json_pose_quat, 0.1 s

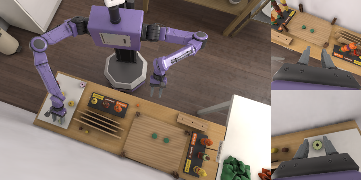R 701 -339 68, 65 -15 -74, -23 -97 0, 50. L 473 301 249, 67 0 -74, 0 -100 0, 39. Base. Camera 701 207 1303, -23 -3 -97, -12 99 0
{"right": {"position": [0.701, -0.339, 0.068], "rotation": [0.041, 0.927, -0.108, 0.357], "gripper": 0.050}, "left": {"position": [0.473, 0.301, 0.249], "rotation": [0.000, 0.933, 0.000, 0.360], "gripper": 0.039}, "base": [0.000, 0.000, 0.000]}

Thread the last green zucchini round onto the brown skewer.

{"right": {"position": [0.701, -0.339, 0.059]}}
